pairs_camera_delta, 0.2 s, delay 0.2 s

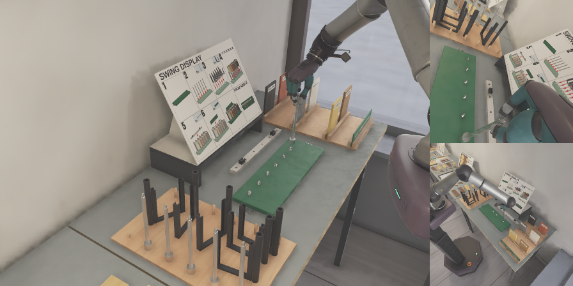R 273 -139 1318, -5 86 51, -88 20 -43, 0, tips 16 36 124, 16 55 125, 6 45 63, -10 43 56, -22 42 51. Base. Camera 773, 1 -85 -53

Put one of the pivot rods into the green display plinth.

position x=+0 y=+4 z=+1 thumb thumb_x=+1 thumb_y=+14 thumb_z=-5 index index_x=+2 index_y=-13 index_z=-5 middle middle_x=+0 middle_y=+0 middle_z=+0 ring ring_x=+0 ring_y=-1 ring_z=+0 little little_x=+1 little_y=-1 little_z=+1 | base forward=+0 left=+0 turn_left=+0.0
